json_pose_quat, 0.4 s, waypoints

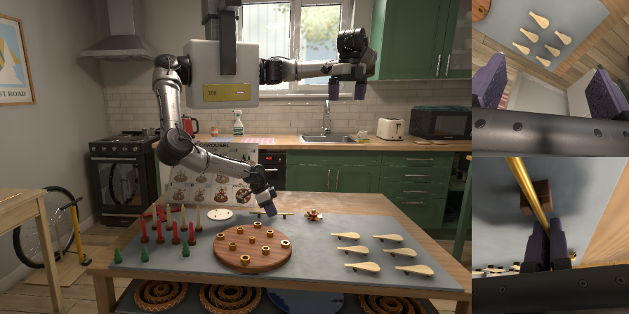R 311 107 893, 18 38 -91, -90 43 0, 5. L 459 300 1341, 0 0 -100, 0 100 0, 94. Base. Camera 1216 -350 1360, -92 31 -23, 33 95 -1
{"right": {"position": [0.311, 0.107, 0.893], "rotation": [0.184, -0.519, 0.827, 0.115], "gripper": 0.005}, "left": {"position": [0.459, 0.300, 1.341], "rotation": [0.000, 0.000, -1.000, 0.000], "gripper": 0.094}, "base": [0.000, 0.000, 0.000]}

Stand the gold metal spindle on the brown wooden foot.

{"right": {"position": [0.329, 0.086, 0.964], "rotation": [0.064, -0.380, 0.916, 0.109], "gripper": 0.000}}
